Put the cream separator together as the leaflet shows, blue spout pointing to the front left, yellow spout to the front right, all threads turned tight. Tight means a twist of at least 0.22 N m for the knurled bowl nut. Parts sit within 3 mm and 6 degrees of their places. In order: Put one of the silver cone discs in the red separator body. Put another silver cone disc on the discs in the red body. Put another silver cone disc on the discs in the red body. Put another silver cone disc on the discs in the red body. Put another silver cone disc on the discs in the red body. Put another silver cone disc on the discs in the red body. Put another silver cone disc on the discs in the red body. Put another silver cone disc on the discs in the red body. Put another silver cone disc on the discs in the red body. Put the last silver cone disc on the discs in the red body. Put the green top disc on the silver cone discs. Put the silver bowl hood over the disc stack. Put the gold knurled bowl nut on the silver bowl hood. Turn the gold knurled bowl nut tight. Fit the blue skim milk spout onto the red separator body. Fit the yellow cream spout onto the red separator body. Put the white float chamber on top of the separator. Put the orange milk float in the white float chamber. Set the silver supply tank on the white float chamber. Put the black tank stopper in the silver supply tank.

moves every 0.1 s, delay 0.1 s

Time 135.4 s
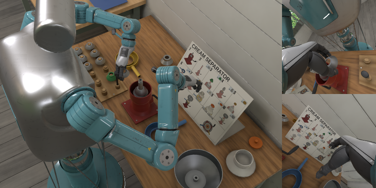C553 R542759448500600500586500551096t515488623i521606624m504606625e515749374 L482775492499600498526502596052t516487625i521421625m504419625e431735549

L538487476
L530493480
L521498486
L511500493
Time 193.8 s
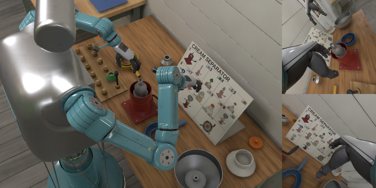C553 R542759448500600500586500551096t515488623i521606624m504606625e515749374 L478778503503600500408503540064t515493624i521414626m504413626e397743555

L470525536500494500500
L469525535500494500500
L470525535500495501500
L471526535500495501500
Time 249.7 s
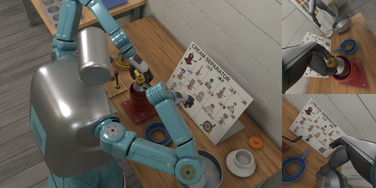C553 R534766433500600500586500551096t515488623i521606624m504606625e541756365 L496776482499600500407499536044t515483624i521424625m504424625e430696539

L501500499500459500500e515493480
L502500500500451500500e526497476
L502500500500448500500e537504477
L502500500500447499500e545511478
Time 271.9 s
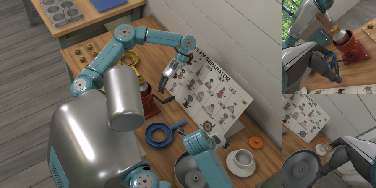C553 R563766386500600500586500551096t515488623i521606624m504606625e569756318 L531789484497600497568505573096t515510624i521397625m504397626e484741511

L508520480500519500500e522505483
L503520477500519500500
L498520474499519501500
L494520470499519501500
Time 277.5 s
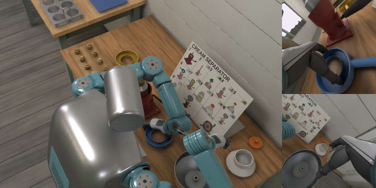C553 R563766386500600500586500551096t515488623i521606624m504606625e569756318 L515828442494600504586507449096t517514622i521398624m504399625e508759483

Lt502477504i501517502m500517500
Lt501475504i501517502
Lm500517500
hold
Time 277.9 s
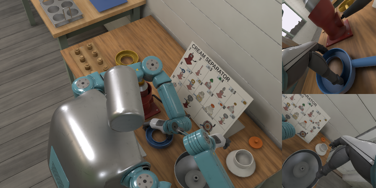C553 R563766386500600500586500551096t515488623i521606624m504606625e569756318 L515828442494600504586508449096t519515621i522401625m504402625e508759483

hold
L500489500
L500477500
L500468500e498477502
L500465500e497467500
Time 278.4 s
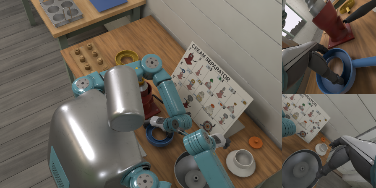C553 R563766386500600500586500551096t515488623i521606624m504606625e569756318 L515818442494600504586507449096t520515622i522401625m504401625e508754484

L500463500e496467499
L500463500e495473501
L500463501500498501500e495479502
L501465502500496501500e493474501
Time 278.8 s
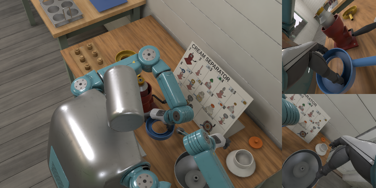C553 R563766386500600500586500551096t515488623i521606624m504606625e569756317 L515804443493600504586508450096t520515622i522401625m504401625e506742484

L501473503500491500500e491473502
L502481504500485500500e491482506
L503488507500482500500e492492510
L503492508500481500500e492496512
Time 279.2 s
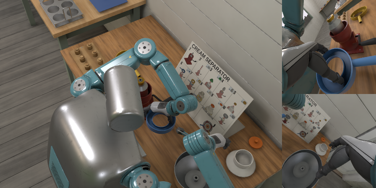C553 R563766386500600500586500551096t515488623i521606624m504606625e569756317 L516795444493600502594508467096t521514622i522400624m504401625e502734486

L502493507500481500500e492497512
L502492507500481500500e491497513
L503492508500481500500e491500514
L503491509500481500500e490502516
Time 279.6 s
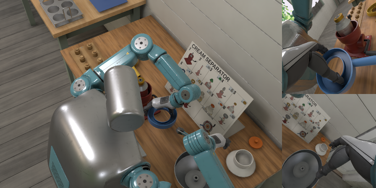C553 R563766386500600500586500551096t515488623i521606624m504606625e569756318 L517792447492600500600508495096t521514622i522400624m504401625e499733492

L502490509500481500500e489499515
L502491509500481500500
L502490509500481500500
L502489509500481500500
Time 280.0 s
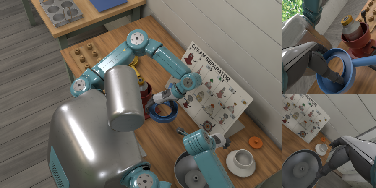C553 R563766386500600500586500551096t515488623i521606624m504606625e569756318 L518788451492600498597508523096t521514622i522400624m504401625e494733498

L502488510500481500500
L502487510500480500500e484493513
L501487511500481500500e484492512
L500486511500481500500e483492513
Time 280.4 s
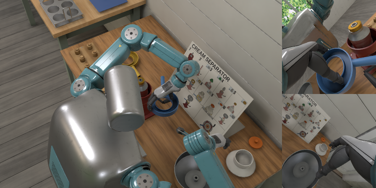C553 R563765386500600500586500551096t515488623i521606624m504606625e569755317 L519782455494600496587508549096t521514622i522400624m504401625e487730504

L500485512500481500500e480493513
L499484512500481500500e479493513
L498483512500481500500e479493512
L498482513500481500500e480498513
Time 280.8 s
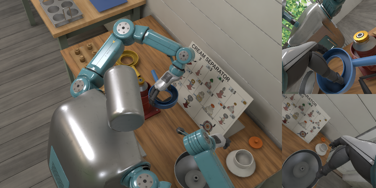C553 R563766386500600500586500551096t515488623i521606624m504606625e569755317 L518775461495600494567508574096t521514622i522400624m504401625e479727509

L497480514500481500500e477502515
L496480514500481500500e477504515
L493482515500481500500
L491486515500481500500e474504514
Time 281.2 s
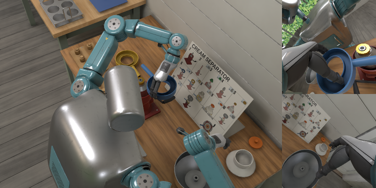C553 R563765386500600500586500551096t515488623i521606624m504606625e569755317 L517768466497600493547508588096t521514622i522400624m504401625e468728515

L489491515500481501500e472509515
L486495516500481501500
L481496516500481500500
L476495516500481500500
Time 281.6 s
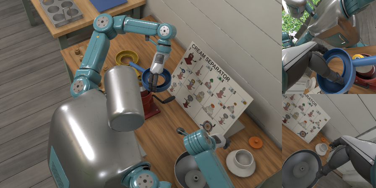C553 R563766386500600500586500551096t515488623i521606624m504606625e569756317 L511765473499600492520508598096t521514622i522400624m504401625e455732521

L471496515500482500500
L468499513500483500500
L472508509500487501500
L480517506500492501500
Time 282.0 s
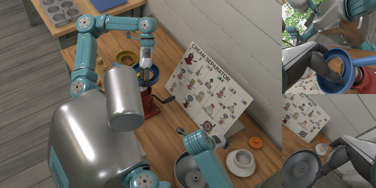C553 R562765386500600500586500551096t515488623i521606624m504606625e569756317 L499765478501600492496508600096t521514622i522400624m504401625e435737525

L490523503500496501500e482509501
L497526501
L500524500
L500521501
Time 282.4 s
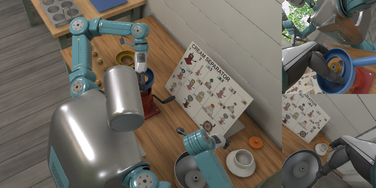C553 R563766386500600500586500551096t515488623i521606624m504606625e569756317 L496776479501600492492508599096t521514622i522400624m504401625e430741525

L500512500
hold
L500500500
hold
hold
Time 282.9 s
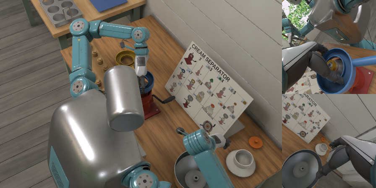C553 R563766386500600500586500551096t515488623i521606624m504606625e569756317 L496779479501600492492508599096t521514622i522400624m504401625e430742526

hold
L501506498502502500500
L502512496503504500500
L502514497
L501513499
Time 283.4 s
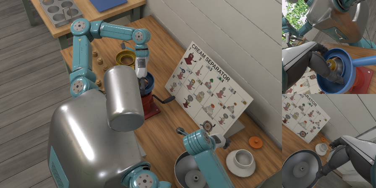C553 R563766386500600500586500551096t515488623i521606624m504606625e569756318 L497782478500600494496506600096t521514622i522400624m504401625e432743526

L500513500
L500512500
L500511500
L500508500
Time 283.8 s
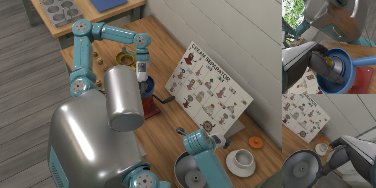C553 R563766386500600500586500551096t515488623i521606624m504606625e569756318 L497788478500600494496506600096t521514622i522400624m504401625e432745526

L500504500
hold
hold
L500500500t498481503i500512502m500513500
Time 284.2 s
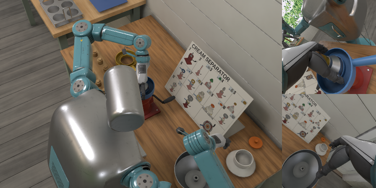C553 R563766386500600500586500551096t515488623i521606624m504606625e569756317 L497789478500600495496505600096t521514622i522400624m504400625e432745526

L500499500t499494502i500504501m500504501
L500489500t500501500i500499500m500499500
L500478500t500501500m500499500
L499469501t501500500i500498500m500498500e501488497
L499467504500498500500t500501499i500496500m500496500e498487497
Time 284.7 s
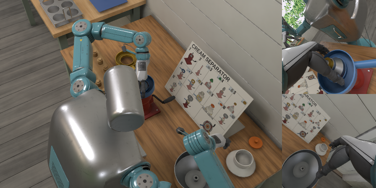C553 R563766386500600500586500551096t515488623i521606624m504606625e569756318 L497781478500600494496506600096t521516622i522398624m504399626e432742526

L497472515500493500500t497503498i499492498m500492498
L494480527500489500500t496502498i499493497m500492497
L492489537500485500500t498500500
L491495542500482501500
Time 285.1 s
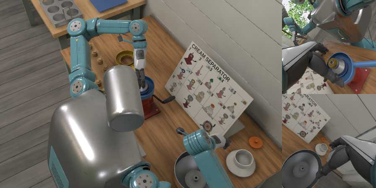C553 R563766386500600500586500551096t515488623i521606624m504606625e569756317 L494772491502600494478506597096t518518620i522390622m504390623e425743525

L491501543499481500500t500499501m500499500
L491507543499481500500t499499500
L491517544500481500500t497499500
L491526544501481500500i500501501
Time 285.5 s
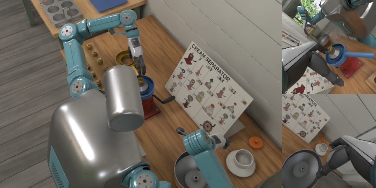C553 R563766386500600500586500551096t515488623i521606624m504606625e569756317 L491775507503600493455507589096t517517621i522390621m504389623e415750523

L491531543501481500500
L491533542500481500500
L491534542500482500500
L491534542500482500500
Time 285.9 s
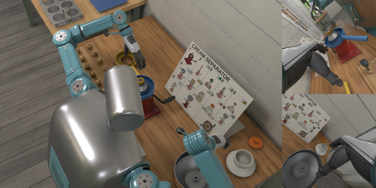C553 R563766386500600500586500551096t515488623i521606624m504606625e569756317 L487789525505600494432508573096t515516621i522390622m504389623e407756521

L491534542501481500500
L491534542501481499500
L491534543500482499500
L491534542500482500500
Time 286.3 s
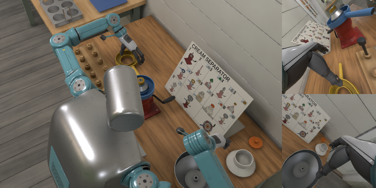C553 R563766386500600500586500551096t515488623i521606624m504606625e569756317 L482805545507600495413508549096t515516621i522391622m504389623e404759519

L492532541501482500500
L493529538501483499500
L495523530501487499500
L497517521501491500500
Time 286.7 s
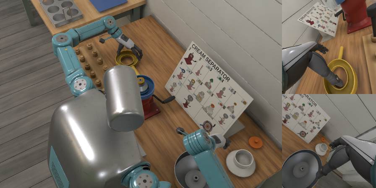C553 R563766386500600500586500551096t515488623i521606624m504606625e569756317 L480816559508600497405509531096t515516621i522391622m504389623e406759520

L498509510501495500500
hold
hold
L501499500
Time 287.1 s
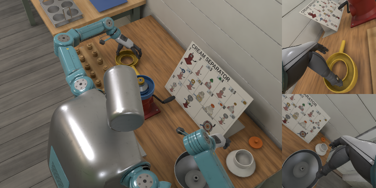C553 R563766386500600500586500551096t515488623i521606624m504606625e569755317 L479818561508600498404508527096t515516621i522391622m504389623e407759520

L501501500
L501507500
L500514500
L500518501
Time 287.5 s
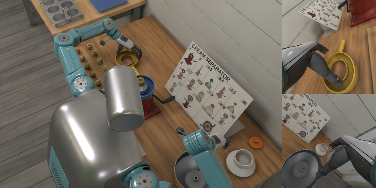C553 R563766386500600500586500551096t515488623i521606624m504606625e569756317 L479821561508600498404509527096t515516621i522391622m504389623e407759521

L500518501
L500515500
L500511500
hold
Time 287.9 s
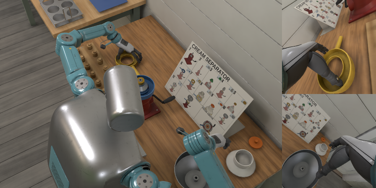C553 R563766386500600500586500551096t515488623i521606624m504606625e569756317 L479827562508600498404509527096t515516621i522391622m504389623e409760522

hold
hold
Lt502488503i500510503m500516502
Lt502485504i500513504m500517502
Lt503484503i500512503m500516501
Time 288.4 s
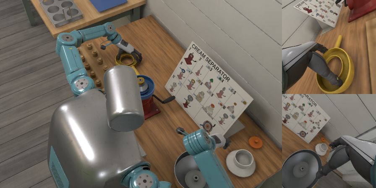C553 R563766386500600500586500551096t515488623i521606624m504606625e569756317 L479828562508600498404508527096t516513622i522395624m504397624e409760522

Lt502482503i500515503m500517500
Lt502481503i500517503m501517500
Li500517503
hold
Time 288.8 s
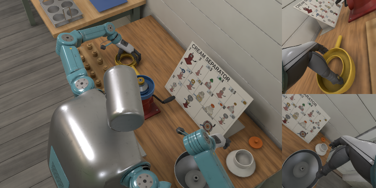C553 R563766386500600500586500551096t515488623i521606624m504606625e569756317 L479827562508600498404508527096t520514622i522399625m504400625e409760522

Lt498481503
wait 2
L500490499
L501479498
L504469496499501500500
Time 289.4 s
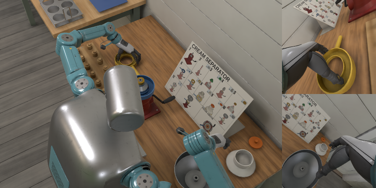C553 R563766386500600500586500551096t515488623i521606624m504606625e569756317 L479825561508600498404508527096t520514622i522399625m504400625e408759521

L508464492499502500500
L514461485500504500500
L518459478500505500500
L520458474500506500500
